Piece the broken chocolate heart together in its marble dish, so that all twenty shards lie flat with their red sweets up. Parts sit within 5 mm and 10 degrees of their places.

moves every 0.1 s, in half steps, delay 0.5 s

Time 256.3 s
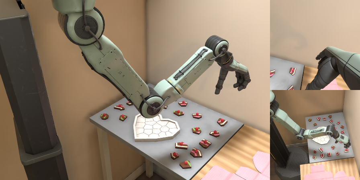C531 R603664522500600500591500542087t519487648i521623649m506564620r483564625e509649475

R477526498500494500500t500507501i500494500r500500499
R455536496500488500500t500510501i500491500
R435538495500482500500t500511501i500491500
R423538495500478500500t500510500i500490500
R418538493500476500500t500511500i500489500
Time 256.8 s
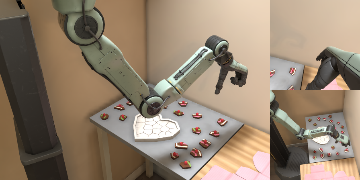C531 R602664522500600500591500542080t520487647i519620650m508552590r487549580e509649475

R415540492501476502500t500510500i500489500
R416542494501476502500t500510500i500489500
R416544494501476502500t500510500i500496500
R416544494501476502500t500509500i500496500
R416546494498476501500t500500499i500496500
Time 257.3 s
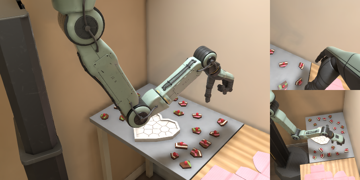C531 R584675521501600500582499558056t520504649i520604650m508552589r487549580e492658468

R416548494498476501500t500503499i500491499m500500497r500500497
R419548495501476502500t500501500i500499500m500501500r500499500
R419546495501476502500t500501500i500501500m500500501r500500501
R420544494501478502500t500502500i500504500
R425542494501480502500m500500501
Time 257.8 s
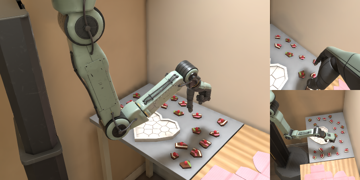C531 R563686519501600500568499573038t520517649i520595650m508552589r487549580e476663461

R439536495500482500500
R455526496500488500500
R472516499499492503500
R488508499
R497502499
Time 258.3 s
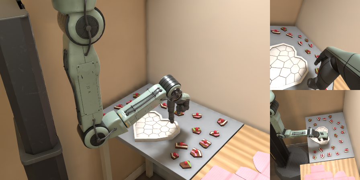C531 R538700517500600500548500587035t520518648i520593650m508552590r487549580e454664450

hold
hold
R506502495502492499500t500502500i500498500
R514506488502482499500t500506500i500495500
R523510479500470500500t500509500i500492500
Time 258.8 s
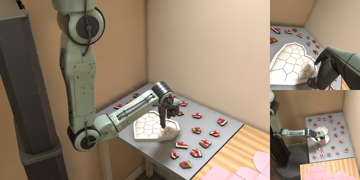C531 R531704517500600500542500591035t520519648i520593650m508552590r487549580e449664448

R533512472498458501500t500511500i500490500
R538514469498454501500t500510500i501489500
R537514467500452500500t500509500i501491500
R535518468500452500500t500501500i500497500m500500499r500500499
R535520468500452500500t500498500m500501500r499500500
R535524468498454501500t499500500i500498500m500500501r500499500
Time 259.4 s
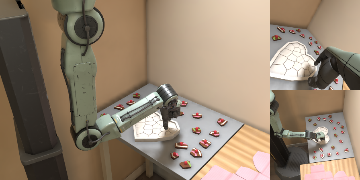C531 R535705513500600500526500597026t520525648i520587650m508552590r487549580e456664452

R533524472498458501500t500501500i500499500m500500501
R525520478498468501500t500505499i500495499m500500499r500500499
R517514485499478498500t500502500i500499500m500500499r500501500
R507510492499488498500
R503506496t500503499i500497499m500500499r500500499
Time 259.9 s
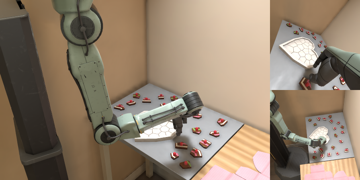C531 R545710504500600501480499598015t520531648i521579650m508553589r486549580e475663457

Rt500501500i500500501m500500501r500499500
R501500502500500500500t500502500i500498500m500500501
Rt500504499i500496499m500500498r500500498
Rt500499501i500500499m500500501r500501500
Ri500503501m500500501
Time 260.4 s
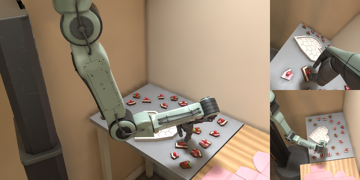C531 R550715500500600501458500591011t519535648i521577650m508553589r487549580e483661458

Rr500500502
R499502498
R491516496
R483530493t500503500i500497500
R487530493t500507500i500493500
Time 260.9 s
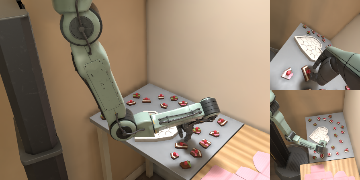C531 R550715500500600500458500591005t520538648i521573649m508553588r487548578e483661458

R495524498
R500514500t500506500i501493500
Rt500506500i501493500
R500502500t500503499i501495499m500500499
Rt500507497i501492497m500500497r500500498
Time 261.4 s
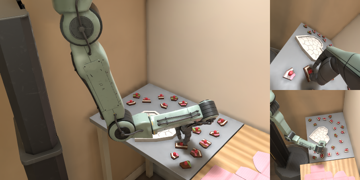C531 R548719499500600500458500591010t519535649i521577651m508553590r487548580e482662457

Rt501511496i502489495m500499496r500500496
Rm500500496
Rt501512496i502489496m500500496r500500496
R499496498t501512497m500500496r500500497
R500490500m500500496r500500497
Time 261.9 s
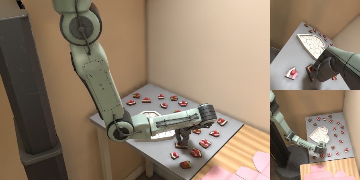C531 R548722499500600501458499591001t519541650i521570651m508553590r487548580e481662457

R500476500m500500496r500501497
R498466501
R485462506498498501500m500500496r500501497
R469462514498496501500
R446464521500494500500m500500497r500501497
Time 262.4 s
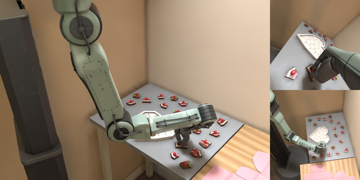C531 R548721499500600500458500591000t519542649i522569650m508552583r487548574e481662457

R429470528500492500500t502511497m500501498
R418482533501492502500
R415494532501492502500m500501499r500502498
R415502532501492502500
R415502532501492502500
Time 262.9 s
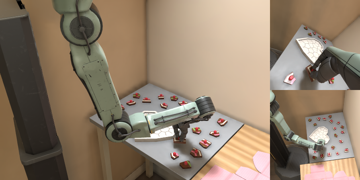C531 R543712501500600500456500590000t519542649i522569650m508553578r487550570e476663457

R419504530501492502500
R427508529503494501500
R444512522503496501500
R463512515501496502500
R480510508
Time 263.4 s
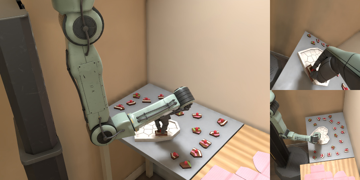C531 R520709510500600499449501586000t519542649i522569650m508554576r486552567e460664454

R493506504
R498502501
hold
hold
R500512500502504499500
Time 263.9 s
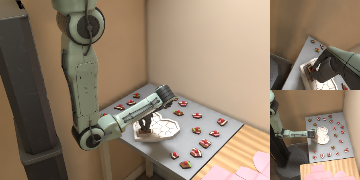C531 R504711516500600499445501583000t519542649i522569650m508554576r486552567e452664449

R498524501502506499500
R498524501500504500500
R498520501
R498514496500498500500
R497508495t502509498i501492498
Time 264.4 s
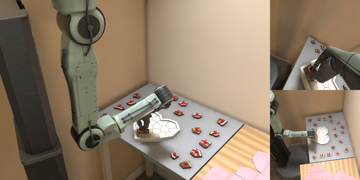C531 R504713516500600500446500584000t519542649i522569650m508554576r486552567e452664449

R498502496500498500500t500503499i500497499
R499502498t500499500i500500499
R500500500i500500499
R500496500t500499500i500501500
Rt500499500
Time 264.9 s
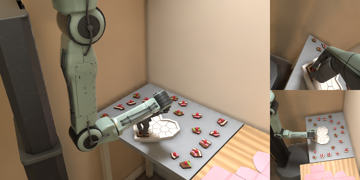C531 R503718516500600500447500585000t519542649i522569650m508554576r486552567e451664448

Rt500497500i500503500
Rt500494500i499505500m500499503r500498504
Rt500496500m500497505r500498506
Rm500499509r500499506
R500498500m500500505r500499507
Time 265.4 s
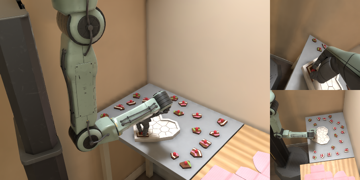C531 R503717516500600500446500584003t519540649i521572650m508554576r486552567e451664448

R500482500m500500503r500499506
R502468504m500500503r500498505
R508472516r500499503
R517482534
R529492557500498500500m500500503
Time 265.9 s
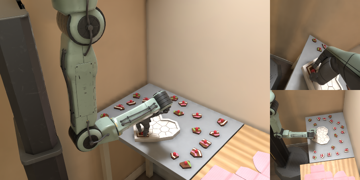C531 R503717515500600500446500584010t519536649i521577650m508552584r487550574e451664448

R540498578
R546500589
R548500592500498500500m499501501
R548498592
R548498592
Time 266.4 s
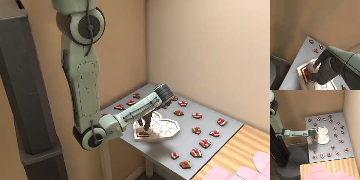C531 R506711521500600500446500584010t519535649i521577650m508552586r487548579e454664450

R548500594
R548500594502498499500
R548498592
R547500591
R544506585504498498500
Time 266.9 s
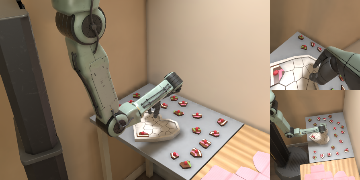C531 R518711545500600499444501583010t519535649i521577650m508552589r487549579e473663465

R541510576
R533512560502500499500
R523512544
R513510525
R506506508
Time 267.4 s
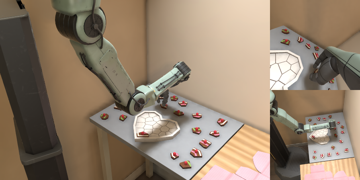C531 R532712573500600499443500582010t519535649i521577650m508553589r487549579e495651490

R503504501
hold
hold
R492518493
R484534486t500503500i500497500
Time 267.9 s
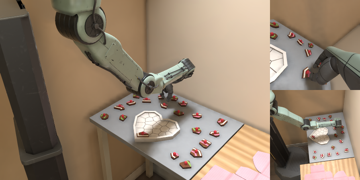C531 R538715584500600499443500582010t519535649i521577650m508553589r487549579e502643500

R487534489t500507500i501494500
R495522496i501494500
R500512500t500506500i501493500
Rt500506500i500494500
Rt501504498i501496498
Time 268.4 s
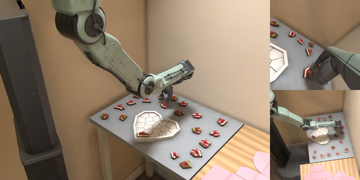C531 R537718583500600500443500582010t519535649i521577650m508553589r487549579e502643499

Rt501508497i501493497m500500497r500500498
Rt502511496i502489496m501500496r500500496
Ri501490497
Rt501511497m500500496r500500496
R500496500m500500496r500500497
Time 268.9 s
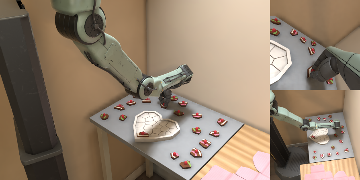C531 R536722582500600500443500582001t519542650i521570651m507553589r487549579e501644498

R500490500i502490497m500500496r500500497
R500478500m500500496r500501497
R500466500
R498460496500508500500m500500496r500501497
R496462493500520500500
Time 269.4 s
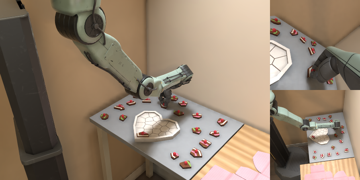C531 R536721582500600500443500582000t519542649i521570650m508553583r487549574e501644498

R492466488500534500500m500501497r500501497
R487472484500546500500
R485484483500552500500
R485496483500554500500m500500499r500501499
R486500482500556500500
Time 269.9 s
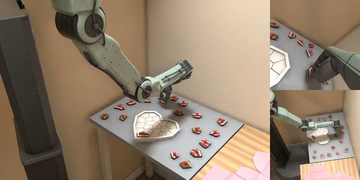C531 R536714581500600500447500585000t519542649i522570650m508553578r487550570e499646496

R486500482500556500500
R486500482500554500500
R486502482500554500500
R486502482500554500500
R486500482500554500500
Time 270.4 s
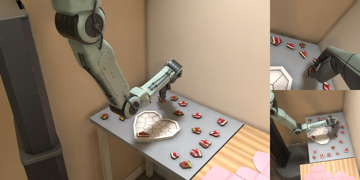C531 R532709577500600500496500600000t519542649i522570650m508554576r487551567e483658481

R486500482500554500500
R485500483499556498500
R485500483499556498500
R486502482500554500500
R487500484500554500500
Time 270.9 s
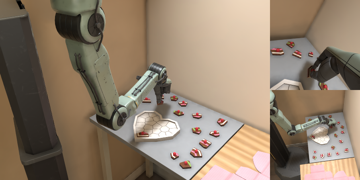C531 R528709572500600500541500591000t519542649i522570650m508554576r487551567e473661473

R486500482498556501500
R486502482498556501500
R487502484498554501500
R486500485498554501500
R486500482498556501500
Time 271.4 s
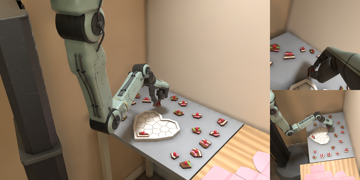C531 R524709567500600501585499553000t519542649i522570650m508554576r487551567e466663468

R486502482498556501500
R486502485498554501500
R486504485498550501500
R488508486499546503500
R492512488499538503500
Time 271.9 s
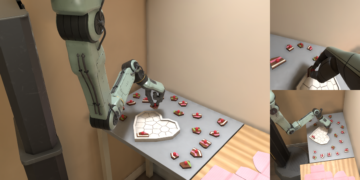C531 R521709562501600501600499503000t519542649i522570650m508554576r487551567e466662474

R494512492496526502500
R495510496498514501500t502511497
hold
R499504498
R499502498498500501500
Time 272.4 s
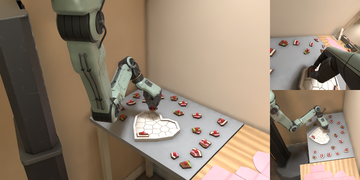C531 R517710558501600501591500459000t519542649i522570650m508554576r487551567e467660483

hold
hold
R501510502
R498520501501498502500
R498524501
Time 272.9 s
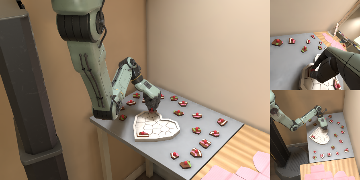C531 R517712557501600500588500453000t520543649i522570650m508554576r487551567e467659484

R500520500
R501512502502498499500
R502508504t502508498i501492498
R502504504500498500500t500503499i500497499
R501502502t500499500i500501500
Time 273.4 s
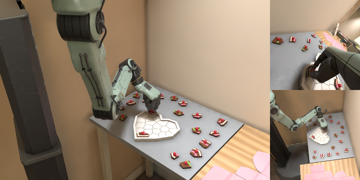C531 R516715557499600500589500454000t520543649i522570650m508554576r487551567e467659484

R500500500
R500496500t500499500i500501500
Rt500499500
Rt500497500i500503500
Rt500494500i499506500m500499503r500499503
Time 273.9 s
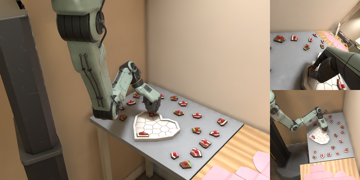C531 R517718558500600500589500455002t520542649i522571651m508554576r487551567e467659484

Rt500495500i499505500m500500505r500499506
Rt500497500m500497507r500499507
Rm500499508r500499507
R499490498m500501505r500499506
R499474498m500501505r500498505
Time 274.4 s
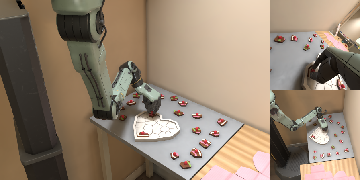C531 R517717558500600500589500455007t519538649i522574651m508554576r487551568e467659484

R509468500r500499503
R526476498m500500503
R547488496500504500500m500500502
R569496494500506500500
R584500493500506500500
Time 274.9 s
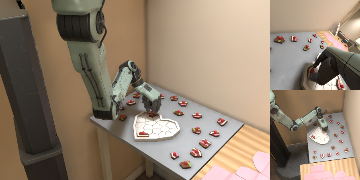C531 R517715558500600500589500455011t519535649i521577651m508553586r487549578e467659484

R592500491499506498500
R593500493499506498500
R593500493499506498500
R595498492501508497500
R595498492502508499500
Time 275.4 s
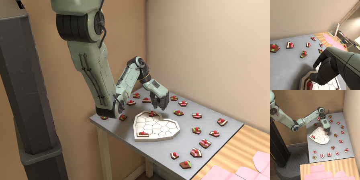C531 R532712557499600500588501452011t519535649i521577651m508552589r487548580e472658487

R590502492500506500500
R584508493499506498500
R569512494
R550514497501502497500
R530512498501502497500
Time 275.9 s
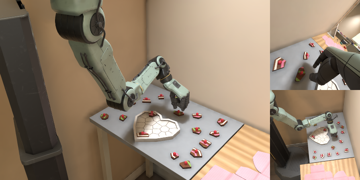C531 R558711554499600500584501446011t519535649i521577651m508552589r487548580e485652494

R515506499
hold
R500500500
R500500500
hold
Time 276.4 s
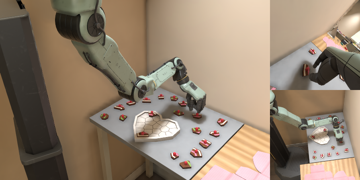C531 R575715553500600500582500443011t519535649i521577651m508552589r487548580e495646499

hold
R508518512
R515534520t500503500i500496500
R512532514t500506500i500493500
R503522505t500506500i501492500
R500512500t500506500i501492500
Rt500506500i501492500
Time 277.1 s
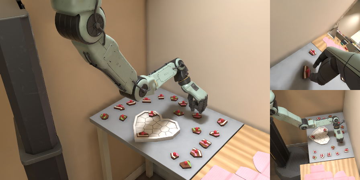C531 R576717553500600500582500443011t519535649i521577651m508552589r487548580e496645500

Rt500503499i500495499
R500504500t500507498i501492497m500500499r500500499
Rt501510496i502489495m500500496r500500496
Rt501512496i502489495
Ri502489496m500500496r500500496
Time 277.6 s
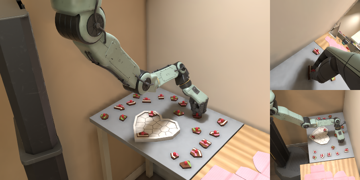C531 R577721555500600500582499443001t519541650i521570652m508552589r487548580e499642504

R498492501m500500496r500500497e500490500
R500476500t502510497m500500496r500500497e500474500
R500458500m500500496r500500497e502462499
R499448498t502510497m500500496r500501497e499458498
R499446498e499458498
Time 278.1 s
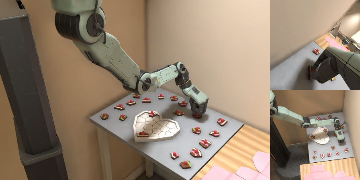C531 R577722555501600500582499443000t519541649i522569650m508552585r487549576e499642504

R500450500m500500497r500501497e500458500
R500460500e503456501
R500474500m500501498r500501497e505454504
hold
hold
